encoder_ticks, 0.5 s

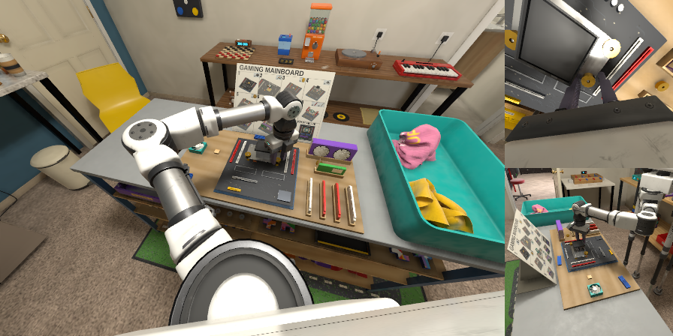R joints -36 97 88 112 83 90 80, 672 -157 888, 0 0 -100, 41 -91 0, 34. Torso joints 584. Base. Camera 246 -9 1370, 63 -7 -77, -11 -99 0
1636,3153,3046,3319,2987,3067,2959,34,584,0,0,2048

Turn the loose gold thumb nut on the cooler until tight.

1635,3159,3050,3320,2983,3063,2852,17,584,0,0,2048
